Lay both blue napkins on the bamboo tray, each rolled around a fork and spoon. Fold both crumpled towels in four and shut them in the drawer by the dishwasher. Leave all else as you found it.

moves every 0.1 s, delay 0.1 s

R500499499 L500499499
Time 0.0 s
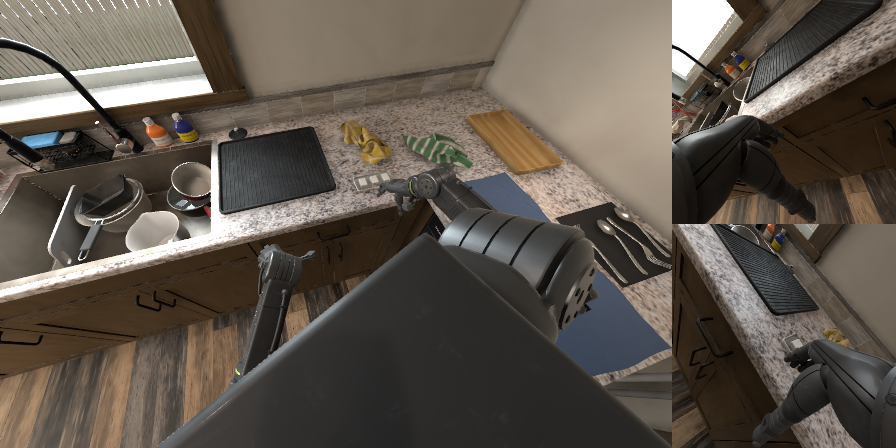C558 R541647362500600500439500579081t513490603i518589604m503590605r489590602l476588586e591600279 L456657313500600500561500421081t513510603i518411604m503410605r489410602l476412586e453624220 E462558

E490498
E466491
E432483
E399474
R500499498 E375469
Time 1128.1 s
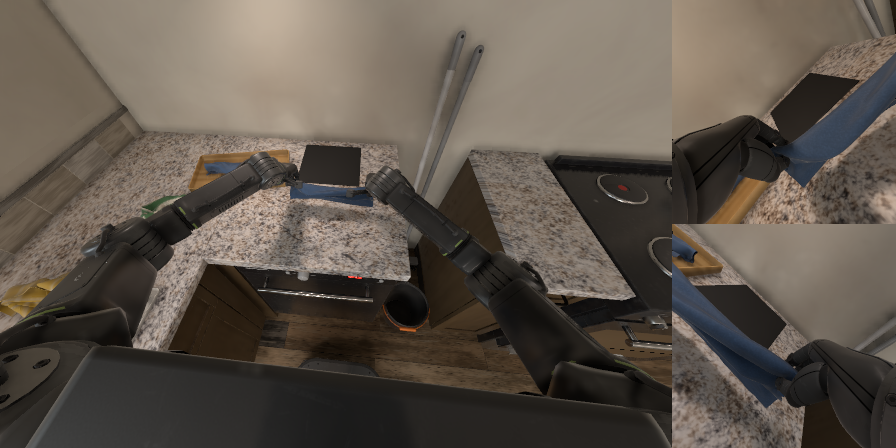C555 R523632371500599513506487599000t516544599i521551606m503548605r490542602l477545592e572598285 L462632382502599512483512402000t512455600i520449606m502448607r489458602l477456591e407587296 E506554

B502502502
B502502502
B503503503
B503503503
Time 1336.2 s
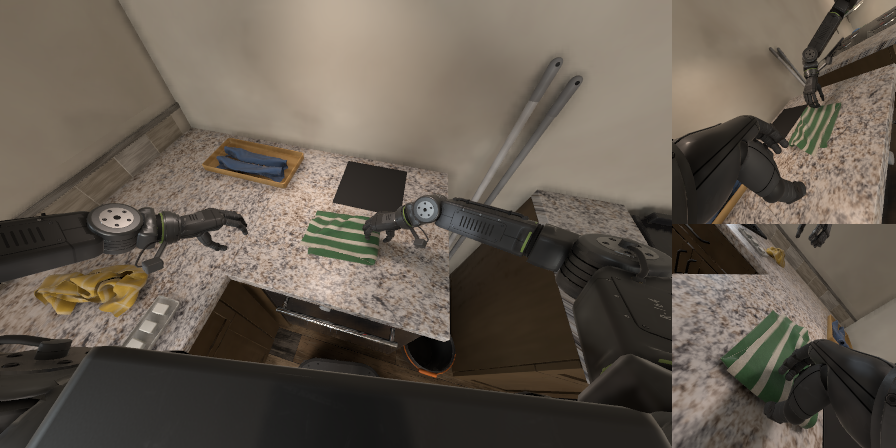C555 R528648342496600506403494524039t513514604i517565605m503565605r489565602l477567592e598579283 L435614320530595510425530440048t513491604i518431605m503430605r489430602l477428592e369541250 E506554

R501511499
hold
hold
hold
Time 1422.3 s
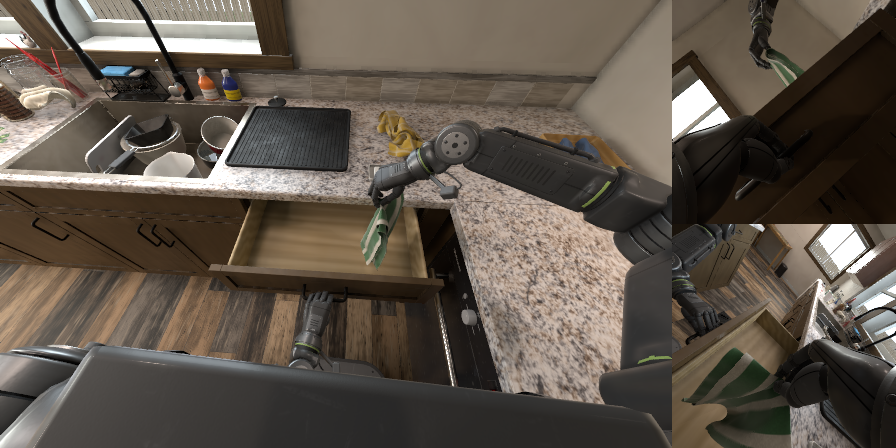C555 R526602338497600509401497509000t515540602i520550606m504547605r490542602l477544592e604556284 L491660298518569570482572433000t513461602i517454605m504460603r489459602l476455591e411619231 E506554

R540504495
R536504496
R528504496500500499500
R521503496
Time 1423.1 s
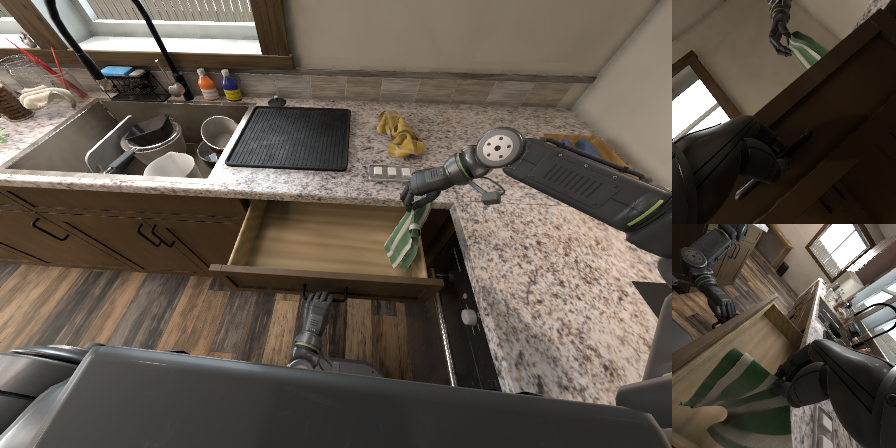C555 R544604337498600508400497509000t515540602i520550606m504547605r490542602l477544592e612558274 L491660298518569570482572433000t513461602i517454605m504460603r489459602l476455591e411619231 E506554

hold
hold
hold
R499499499
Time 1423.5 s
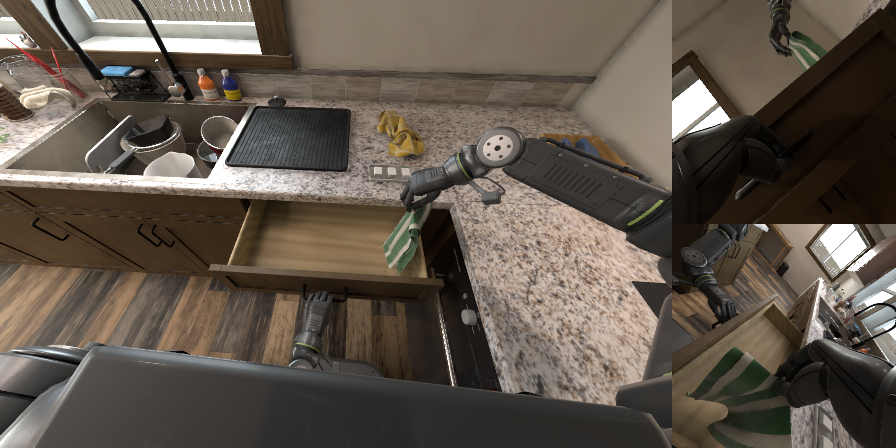C555 R544604337498600508400497509000t515540602i520550606m504547605r490542602l477544592e612558274 L491660298518569570482572433000t513461602i517454605m504460603r489459602l476455591e411619231 E506554

hold
hold
hold
hold
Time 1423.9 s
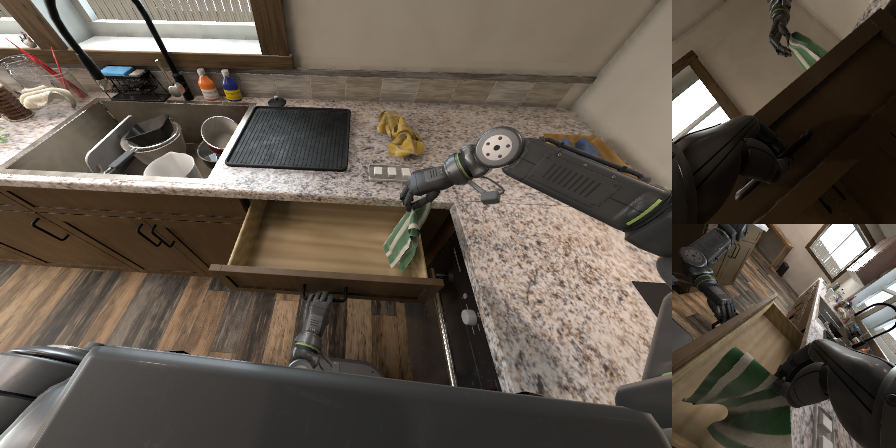C555 R543604337498600508400498509000t515540602i520550606m504547605r490542602l477544592e612558274 L491660298518569570482572433000t513461602i517454605m504460603r489459602l476455591e411619231 E506554

R500499498
hold
hold
hold
hold
hold
hold
hold
hold
Lt504471481i500518491l501501500
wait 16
Lm500504498l500502500
hold
hold
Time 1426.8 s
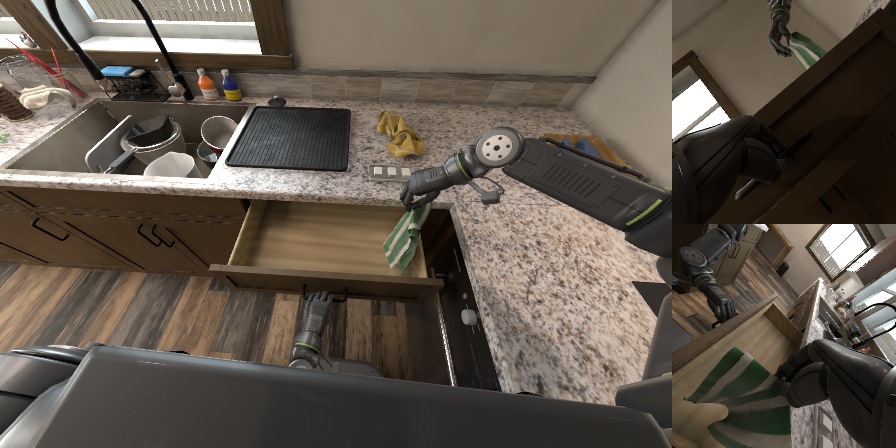C555 R543604337498600508400497509000t515540602i520550606m504547605r490542602l477544592e612558274 L491660298518569570482572433000t513461602i516454605m503460603r489459602l476454592e411619231 E506554

hold
Lm501503498l501503499
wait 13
R499499497500495500500
R499499495500491500500 Li500518492l502503499
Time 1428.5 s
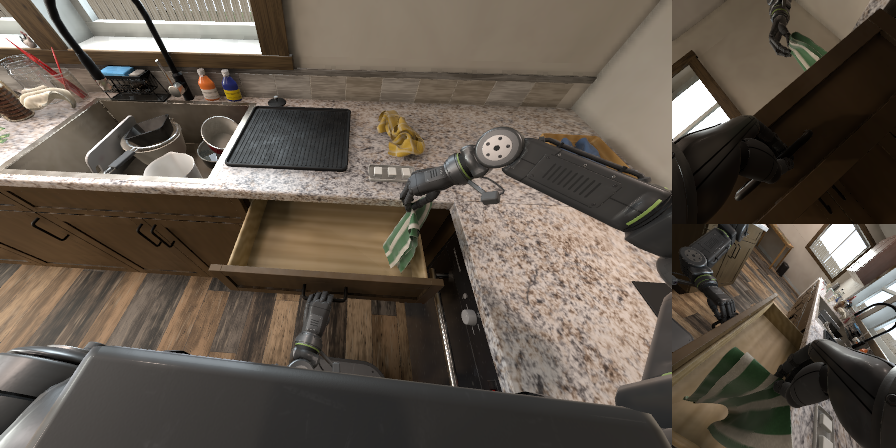C555 R543604337498600508400497509000t515540602i520550606m504547605r490542602l477544592e612558274 L491660298518569570482572433000t513461602i516454605m503461603r489459602l475456592e411619231 E506554

R499499493500484499500
R499499492500480499500e492499511
R499500492500478499500
R499500493500478499500
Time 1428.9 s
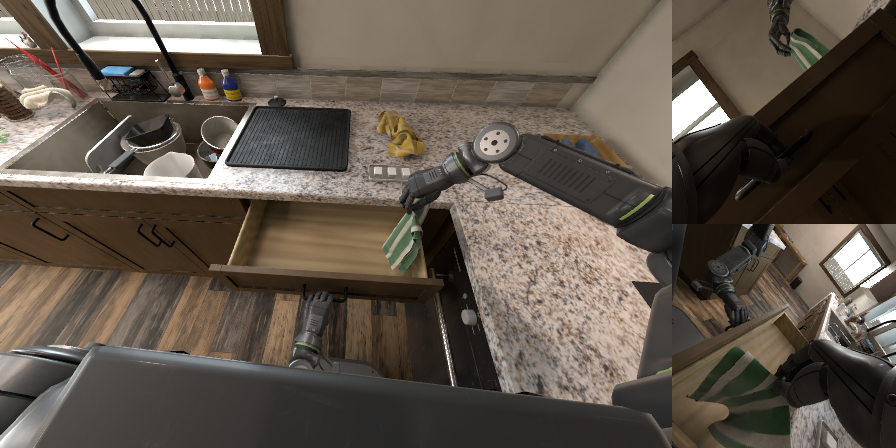C555 R543604335498600508400498491000t515540602i520550606m504547605r490542602l477544592e611559276 L491660298518569570482572433000t513461602i517454605m503461603r489459602l476456592e411619231 E506554

R499500494500480499500
R499500495500481499500e491497511
R499501495500484499500e491492512
R499501496500486499500e493489509
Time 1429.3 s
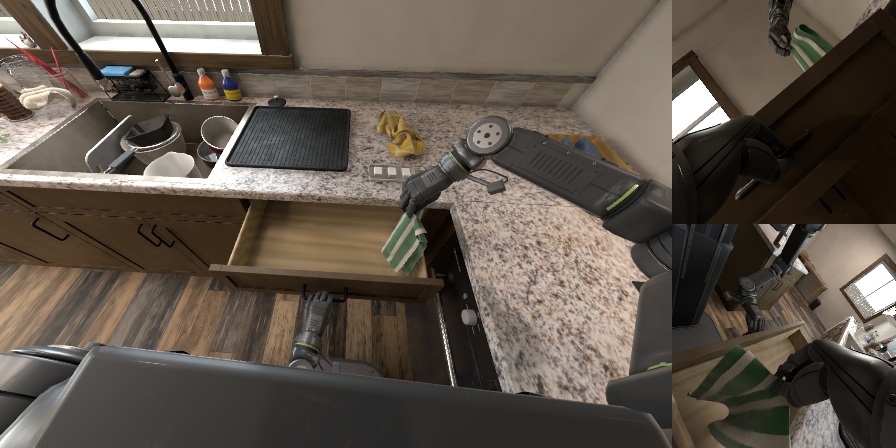C555 R543605334497600507405499468000t515540602i520550606m504547605r490542602l477544592e608559279 L491660298518569570482572433000t513461602i517454605m503461603r489459602l476456592e411619231 E506554

R499501496500489499500e493490509
R498501497500491500500e494493507
R498503498500494500500
R497504499500496500500e494495507
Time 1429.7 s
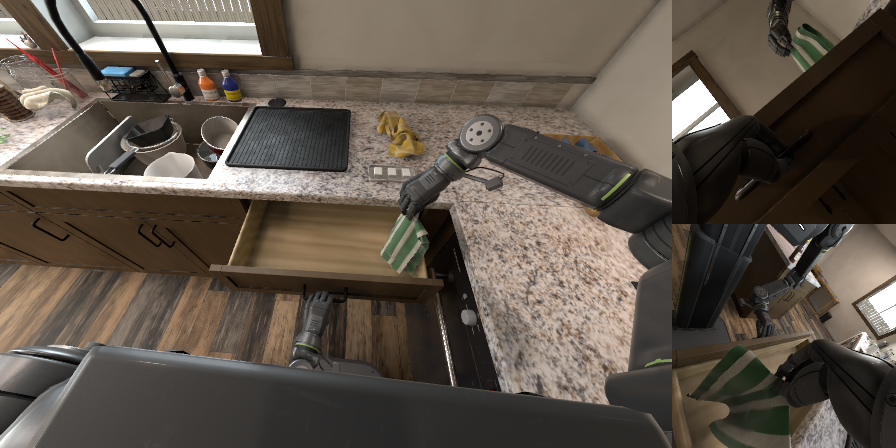C555 R543606333496600507410499457000t515540602i520550606m504547605r490542602l477544592e606556282 L491660298518569570482572433000t513461602i517454605m503461603r489459602l476456592e411619231 E506554

R494509500e493495508
R491513502e492499508
R487517503e490504509 Lt504472482i499518491l503503499
R485518504501500500500e488507511
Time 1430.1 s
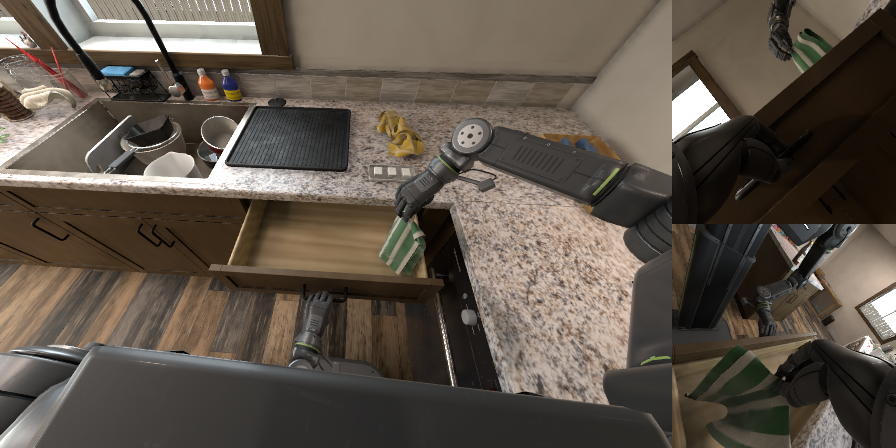C555 R541609334496600506411499454000t515540602i520550606m504547605r490542602l477544592e604554284 L491660298518569570482572433000t513461602i517454605m503461603r489459602l476456592e411619231 E506554

R484518504
R484517504501501500500
R484515504501502500500
R484515504
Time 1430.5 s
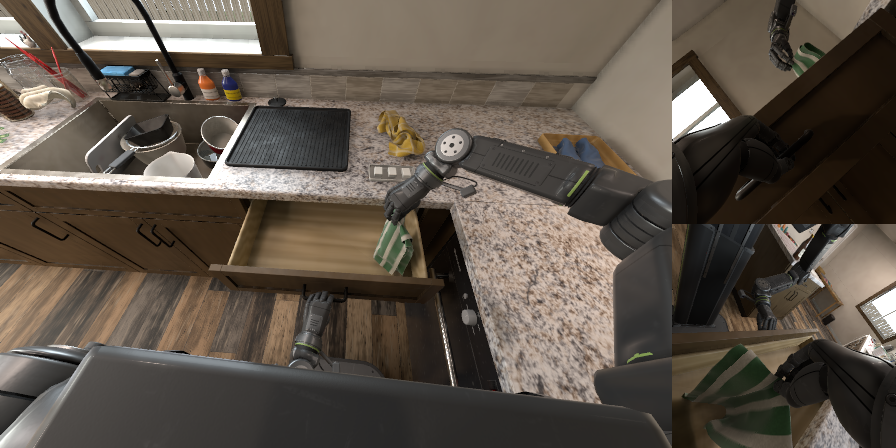C555 R535615336496600507411500455000t515540602i520550606m504547605r490542602l477544592e600556287 L491660298518569570482572433000t513461602i518455605m503461602r489459602l477456592e411619231 E506554

R484515504501503500500
R483515504501503501500
R483515504502504501500
R482514505502505501500
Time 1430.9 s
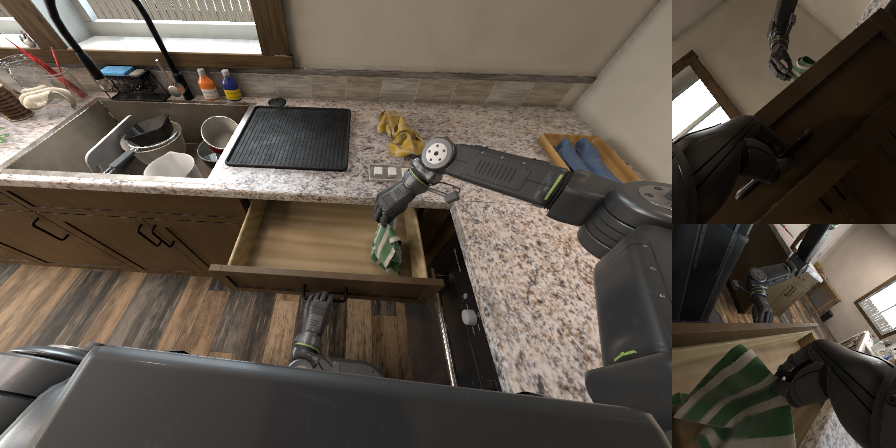C555 R530621338496600507409500458000t515540602i520550606m504547605r490542602l477544592e596559290 L491660298518569570482572433000t513461602i518455605m503461602r489459602l477456592e411619231 E506554

R482513505502505500500
R481513504502505501500
R483511504502505501500
R484510503502505501500
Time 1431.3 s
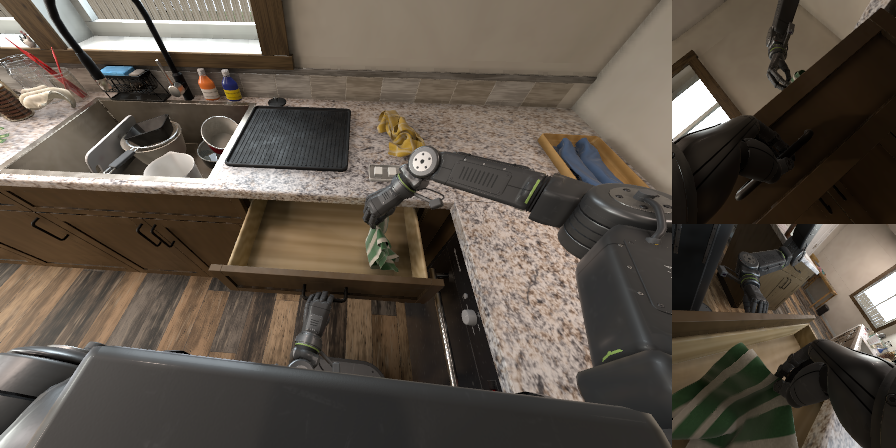C555 R524626340496599509407500463000t515540602i520550606m504547605r490542602l477544592e593562292 L491660298518569570482572433000t513461602i518455605m503461602r489459602l477456592e412619231 E506554

R488507502501505500500
R490505501501503500500
R495502500501502500500
hold
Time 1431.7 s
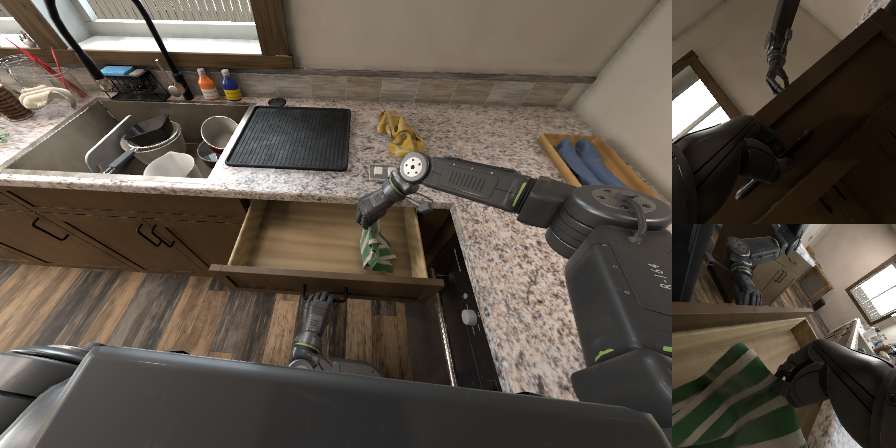C555 R519628341497599510405500467000t515540602i520550606m504547605r490542602l477544592e590564294 L491660298518569570482572433000t513461602i518455605m503461602r489459602l477456592e412619231 E506554

hold
hold
hold
hold
